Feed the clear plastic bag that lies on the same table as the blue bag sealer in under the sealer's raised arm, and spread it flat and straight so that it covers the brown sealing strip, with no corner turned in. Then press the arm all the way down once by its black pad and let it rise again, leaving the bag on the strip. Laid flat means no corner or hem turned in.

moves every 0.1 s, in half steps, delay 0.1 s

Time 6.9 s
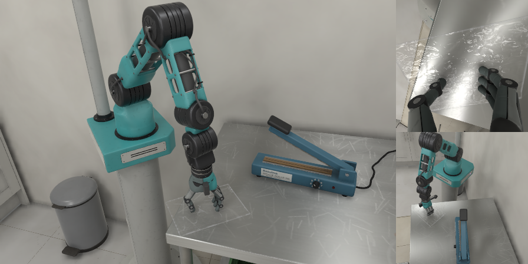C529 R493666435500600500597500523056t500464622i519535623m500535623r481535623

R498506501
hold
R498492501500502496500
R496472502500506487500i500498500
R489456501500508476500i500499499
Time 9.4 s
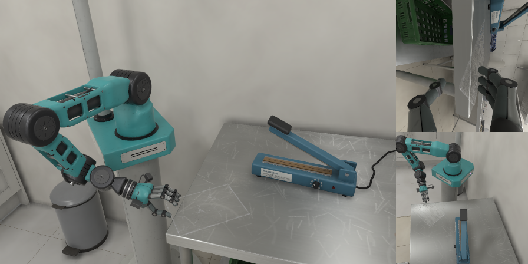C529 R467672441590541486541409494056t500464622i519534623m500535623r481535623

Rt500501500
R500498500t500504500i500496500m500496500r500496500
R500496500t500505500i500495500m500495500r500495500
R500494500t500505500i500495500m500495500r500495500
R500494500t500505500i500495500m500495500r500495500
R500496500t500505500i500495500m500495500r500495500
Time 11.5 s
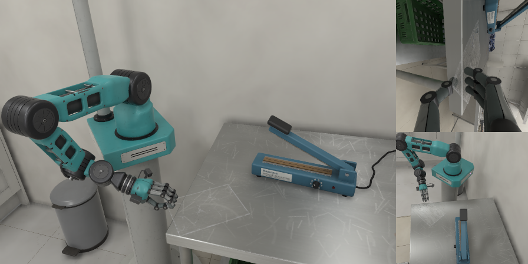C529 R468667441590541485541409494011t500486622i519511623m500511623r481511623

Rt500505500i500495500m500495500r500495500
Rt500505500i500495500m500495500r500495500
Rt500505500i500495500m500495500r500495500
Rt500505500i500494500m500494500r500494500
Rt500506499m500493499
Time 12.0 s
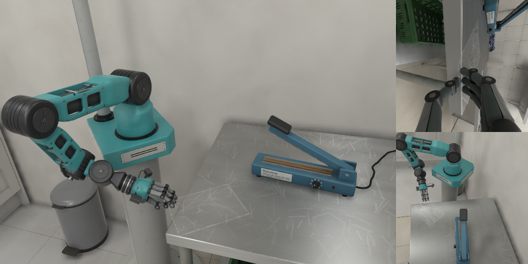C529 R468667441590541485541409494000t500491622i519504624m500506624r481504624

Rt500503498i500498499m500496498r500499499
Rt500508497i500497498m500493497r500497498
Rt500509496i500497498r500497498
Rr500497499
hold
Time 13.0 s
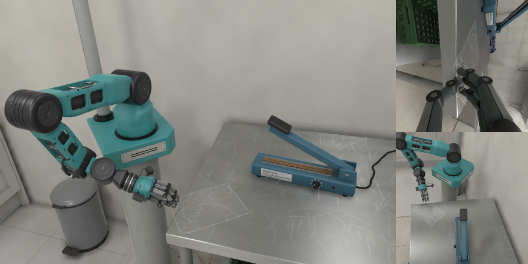C529 R470664440589544489543410494000t500492623i519499622m500506625r481498622

R569452483505492529500
R583456483505502533500
R590466484503514525500
R586478486503524516500
R572484488502532514500
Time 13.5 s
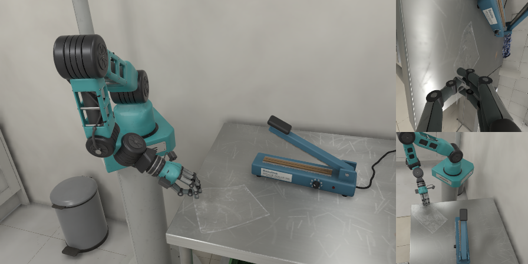C529 R490653436577564492563423492000t500492623i519499622m500506625r481498622

R558488492505536515500
R551490496507538514500
R548490495504538514500
R548490493503540507500
R547490496502542504500
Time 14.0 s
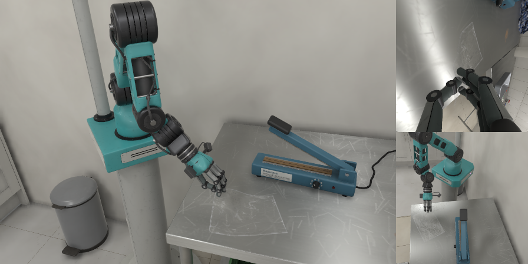C529 R506649433561574472567433468000t500492623i519499622m500506625r481498622

R540492505501542502500
R534490515500542500500
R525492526500542500500
R519492535501540502500
R513494547501540502500
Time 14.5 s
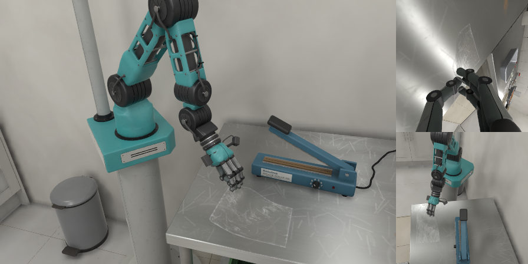C529 R517646435546574451550433445000t500493623i519498622m500506625r481498622

R510494553498540501500
R511496557493536499500
R516498557487534495500
R519502555481530493500
R524502555477526493500
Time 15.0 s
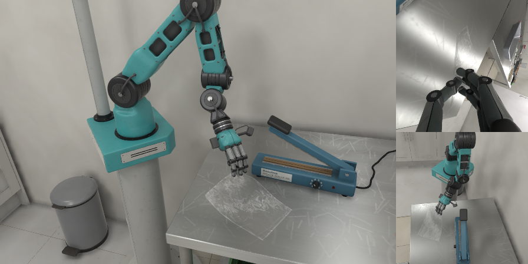C529 R520644449528571435528430435000t500493623i519498622m500506625r481498622

R526502556477526493500
R528502560480526494500
R530502563488524497500
R529502566496522500500
R527504567498520501500
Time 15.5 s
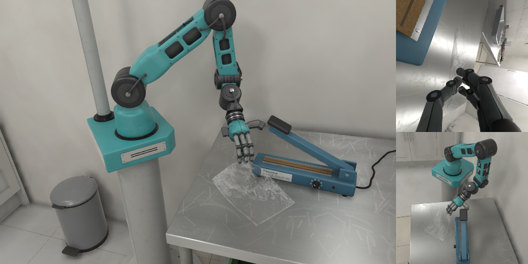C529 R528644466514557419509418444000t500493623i519498622m500506625r481498622

R526504565500514500500
R523506562500504500500
R518506562501494502500
R516506561501488502500
R514506558500486500500
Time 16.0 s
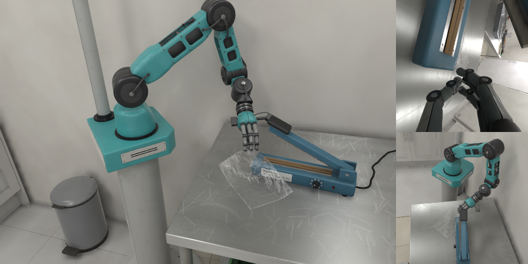C529 R534646484507556418505417444000t500493623i519498622m500506625r481498622

R513508551499482498500
R511506541497480499500
R507506528495480498500
R503504516494480496500
R503504512492480497500
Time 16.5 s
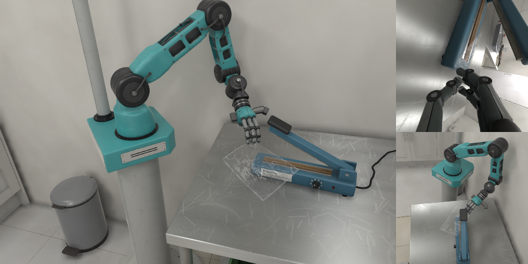C529 R537647496521554418513416448000t500493623i519498622m500506625r481498622

R502504510492478497500
R502504508492478497500
R504504505492480497500
R507506501495480498500
R511506495497478499500
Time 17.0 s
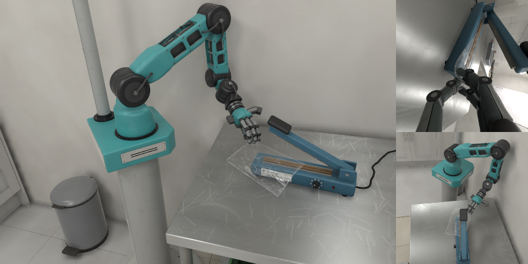C529 R539648499538547421520412457000t500493623i519498622m500506625r481498622

R516506486497478499500
R519506480496480497500
R522508476496480495500
R526508476492482493500
R529506477490484489500
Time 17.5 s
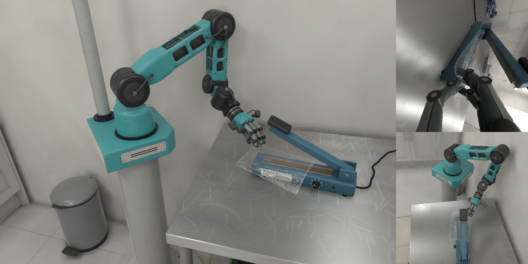C529 R543650495555544428526410465000t500493623i519498622m500506625r481498622

R533506476492486488500
R536506474497488488500
R537504476501488488500
R532504478505492491500
R524504484506494493500
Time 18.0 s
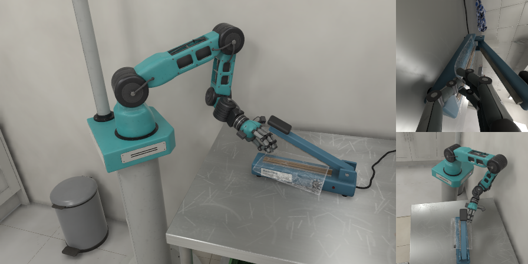C529 R553651489567534435521406473000t500493623i519498622m500506625r481498622

R512500492
hold
hold
R492500502506496508500
R485500505513492514500
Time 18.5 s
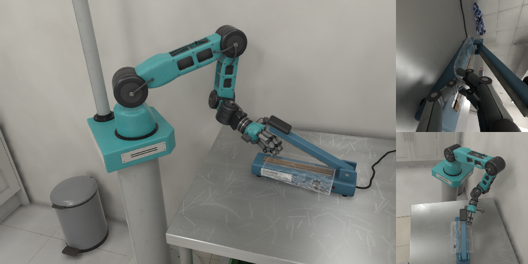C529 R556652487570534437519406471000t500493623i519498622m500506625r481498622

R482500504504492503500
R486500504491494491500
R495500504492496493500
R499500503
R500500500499500498500
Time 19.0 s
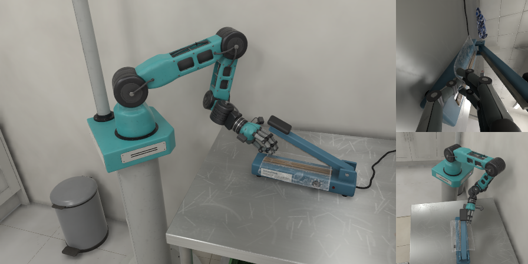C529 R553652488573535442522407472000t500493623i519498622m500506625r481498622

hold
R500500500
Rt500507497m500492497
R500502500t500501498i500506501m500498498r500507501
Rt500490499i500518502m500510498r500518502
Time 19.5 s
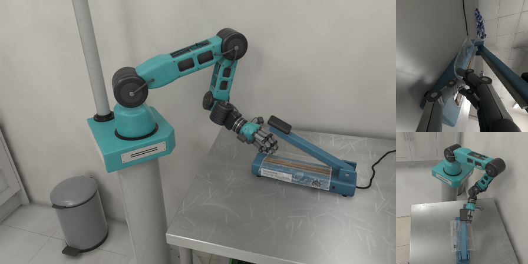C529 R553652488574534442521406472000t500493623i519498622m500506625r481498622

R500502500t500482499i500522501m500518498r500521501
R500502500t500482500m500517499
R500504500i500514500r500514500
R500504500t500492500
Rt500496500r500506500
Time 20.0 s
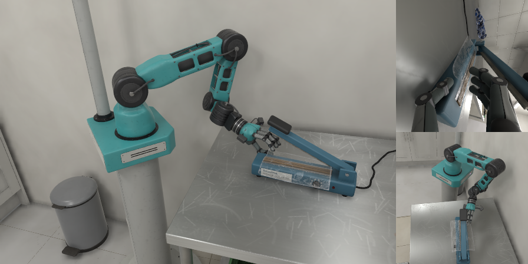C529 R553652488574534442521406472030t500477622i519519623m500522623r481519623

R500502500
Rm500501500
R499504503501500502500
R487506515501496506500
R479504530502494513500
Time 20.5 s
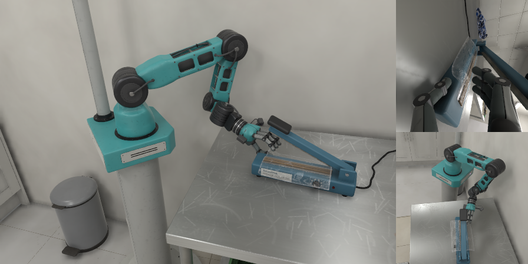C529 R553653489573535442522407472036t500473622i519524623m500524623r481524623

R475498541505496520500
R475488541507496525500t500501500
R478464524514498529500
R483440506522500532500
R487424495527500534500
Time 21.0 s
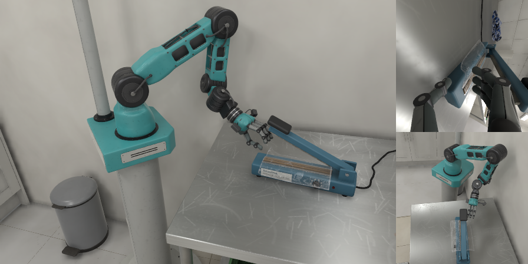C529 R546649497565555448543416465036t500474622i519524623m500525623r481525623

R488414494530498536500
R489406492532498540500
R489402492532498540500
R490404487532496540500
R493408481530490541500
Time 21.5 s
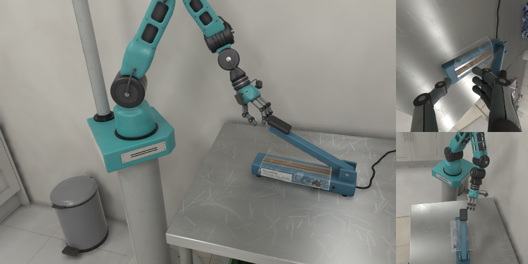C529 R542628495543583466565445448036t500474622i519524623m500525623r481525623

R498418472526482541500
R503434465522474538500
R507450459518466534500
R509462458514464529500
R510472464511468524500
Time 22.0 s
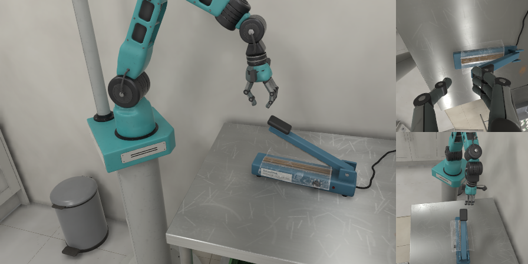C529 R542606487512599493590487459036t500474622i519524623m500525623r481525623

R508482474508474516500
R506490484504484509500
hold
hold
R500500500
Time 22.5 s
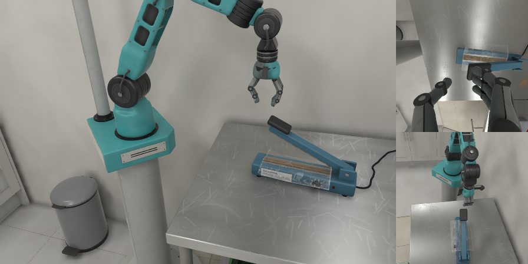C529 R543603482501600500596499474036t500474622i519524623m500525623r481525623

hold
R506504495501500502500t500504500i500496500m500496500r500497500
R520512486t500507500i500493500m500493500r500493500
R536520474t500510500i500490500m500490500r500490500
R549526464500502500500t500506500i500494500m500494500r500495500
R549532464t500506500i500494500m500494500r500495500
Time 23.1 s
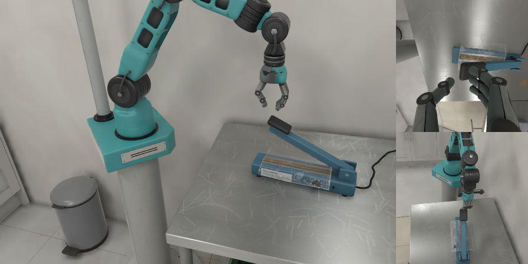C529 R549606478500600500596500473022t500481622i519517623m500518623r481518623

R536540472501502502500t500502499i500498499m500498499r500499499
R514544487t500505498i500497499m500497499r500497499
R492542502t500502500i500498500m500498500r500497500
R478540510t500502500i500499500m500499500r500499500
R476548514t500502500i500498500m500498500r500499500
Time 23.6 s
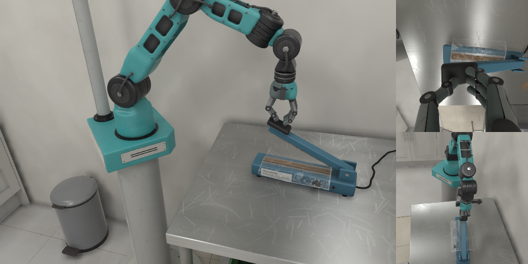C529 R554616474500600500596500472011t500488620i519513623m500513623r481514623

R476558514i500498499r500499499
R477562513r500499500
R479564512t500495503i500501501m500500501
R484562512i500501501
R487556510t500492504m500501500
